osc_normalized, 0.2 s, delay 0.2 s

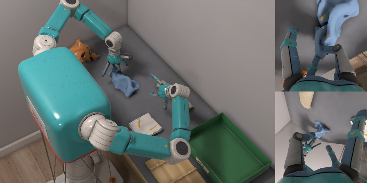R 470 -52 154, 0 73 -68, -100 0 0, 44, tips 0 -29 123, 95 0 110, 0 28 123, -92 0 112. L 401 250 88, 0 -3 -100, 0 -100 3, 0, tips 0 11 121, 75 0 121, 0 1 123, -82 0 119. Base. Camera -270 -937 1484, 37 53 -76, 83 -55 2

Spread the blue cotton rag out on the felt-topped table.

[0.000, 0.000, 0.000, 0.000, 0.000, 0.000, 0.30, 0.000, 0.000, 0.000, 0.000, 0.000, 0.000, 0.000, 0.000, 0.000, 0.000, 0.000, 0.000, -0.001, -0.003, 0.028, 0.007, -0.001, 0.000, 1.00, 0.000, 0.000, 0.000, 0.000, 0.000, 0.000, 0.000, 0.000, 0.000, 0.000, 0.000, 0.000, 0.000, 0.000, 0.000]
